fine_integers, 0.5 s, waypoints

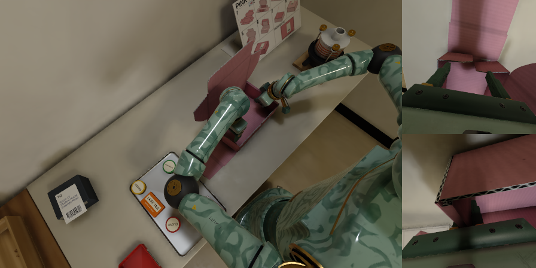R 537 -209 27, 42 0 -91, -14 99 -6, 12. L 486 27 98, 0 0 -100, 100 10 0, 82. Base. Camera 287 287 827, 32 -22 -92, -62 -79 -3
53740,-20948,2744,-2011,26965,-391,1186,48571,2702,9800,21078,23268,40,8190,0,0,0

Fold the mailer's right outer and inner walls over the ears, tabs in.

53668,-22382,3026,-1724,26852,-511,819,48279,9058,10663,15464,27306,40,3105,14,-10,-5
